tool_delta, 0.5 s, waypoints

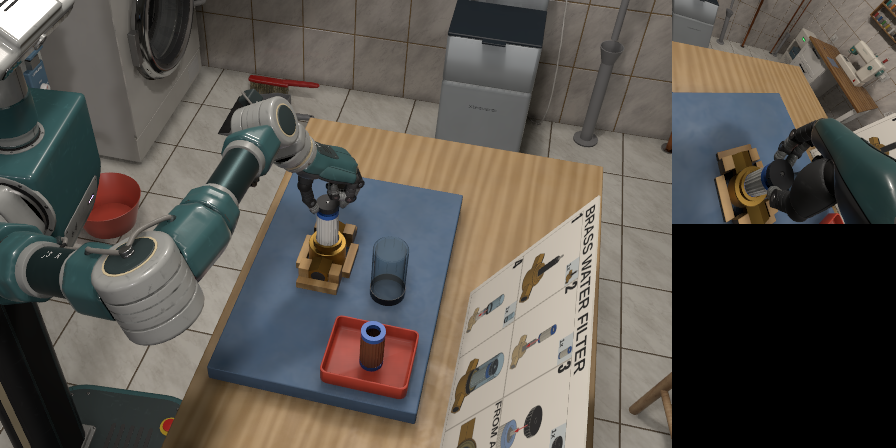R 0 896 952, 0 100 0, 89 0 45, 29, tips 15 24 124, 24 67 125, 6 69 125, -10 40 62, -21 39 56. Camera 1061, 1 70 71, 100 -1 0

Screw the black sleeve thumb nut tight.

R501500502500500622485t502517496i498490498m500491498r500501494l500501496
